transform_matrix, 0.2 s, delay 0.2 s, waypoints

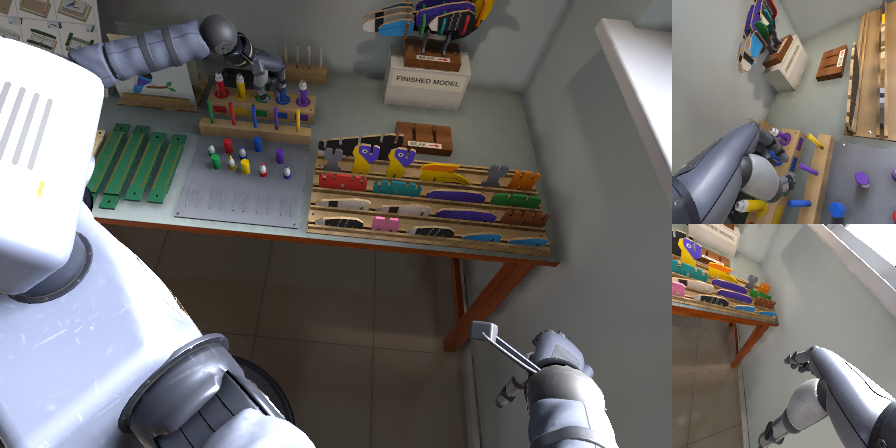R 437 -427 994, 0 0 -100, 100 0 0, 96, tips 15 -12 123, 21 106 124, 4 106 125, -13 107 122, -28 104 102. L 618 351 924, 0 0 -100, -100 8 0, 7, tips 15 -31 124, 16 -63 125, 6 -42 73, -10 -40 66, -21 -39 60. Base. Camera 79 -320 1649, 44 34 -83, 69 -72 6
right matrix: -0.001 1.000 -0.001 0.437 1.000 0.001 0.001 -0.427 0.001 -0.001 -1.000 0.994; gripper: 0.096; thumb: 0.015 -0.012 0.123; index: 0.021 0.106 0.124; middle: 0.004 0.106 0.125; ring: -0.013 0.107 0.122; little: -0.028 0.104 0.102
left matrix: -0.077 -0.997 0.001 0.618 -0.997 0.077 0.001 0.351 -0.001 -0.001 -1.000 0.924; gripper: 0.007; thumb: 0.015 -0.031 0.124; index: 0.016 -0.063 0.125; middle: 0.006 -0.042 0.073; ring: -0.010 -0.040 0.066; little: -0.021 -0.039 0.060
base: 0.000 0.000 0.000

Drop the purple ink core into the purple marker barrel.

right matrix: -0.001 1.000 0.000 0.437 1.000 0.001 0.001 -0.427 0.001 0.000 -1.000 0.994
left matrix: -0.088 -0.996 0.000 0.619 -0.996 0.088 0.001 0.340 -0.001 0.000 -1.000 0.915; index: 0.015 -0.062 0.125; middle: 0.006 -0.043 0.074; ring: -0.010 -0.040 0.065; little: -0.021 -0.039 0.059
base: 0.000 0.000 -0.001
